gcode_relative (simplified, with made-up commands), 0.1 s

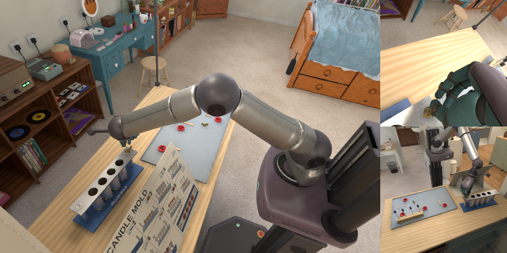R 688 37 174, 0 0 -100, 46 -89 0, 0, tips 26 43 120, 24 63 125, 5 54 121, -10 40 66, -21 39 60. Base. Camera 279 539 891, 20 -69 -70, -93 -35 8

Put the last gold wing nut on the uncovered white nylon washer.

G91 G1 X0.2 Y0.6 Z0.1 A0.0 B0.0 C0.0 S16.9
M100 (thumb) -0.9 -1.3 0.1
M100 (middle) 0.0 1.1 0.2
